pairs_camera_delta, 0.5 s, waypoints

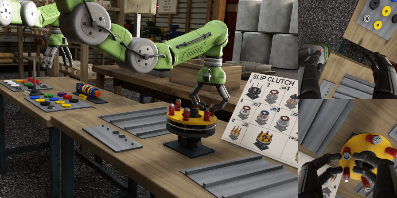R 202 38 1121, -5 97 22, -94 -12 33, 23, tips 18 -20 130, 18 19 130, -18 20 130, -18 -19 131. L -438 -164 1588, -5 97 22, 46 -17 87, 126, tips 19 74 147, 18 -74 147, -18 -74 146, -18 74 147. Base. Camera 1250, 6 -97 -22

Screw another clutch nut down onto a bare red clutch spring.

R: position x=-18 y=+0 z=-5 rotation rx=+3.7 ry=-65.7 rz=-14.8 grip=+1 thumb thumb_x=+0 thumb_y=+0 thumb_z=+0 index index_x=+0 index_y=+0 index_z=+0 middle middle_x=+0 middle_y=+0 middle_z=+0 ring ring_x=+0 ring_y=+0 ring_z=+0 | L: position x=+0 y=+0 z=+0 thumb thumb_x=+0 thumb_y=-1 thumb_z=+1 index index_x=+0 index_y=+1 index_z=+0 middle middle_x=+0 middle_y=+0 middle_z=+0 ring ring_x=+0 ring_y=+1 ring_z=-1 | base forward=+0 left=+0 turn_left=+0.0
